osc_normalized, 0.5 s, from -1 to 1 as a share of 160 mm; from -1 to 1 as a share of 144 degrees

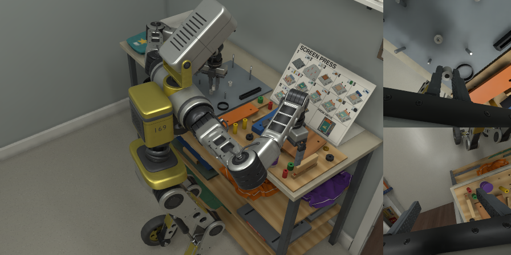R 264 -364 1090, 0 0 -100, 0 100 0, 110. L 352 288 900, 0 -1 -100, 64 -77 1, 19. Base. Camera -434 -1098 2051, 32 67 -66, 90 -44 -1

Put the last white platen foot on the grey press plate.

[0.000, 0.000, 0.000, 0.000, 0.000, 0.000, -1.00, 0.010, 0.730, -0.031, 0.001, 0.001, 0.015, 0.76, 0.000, 0.000, 0.000]
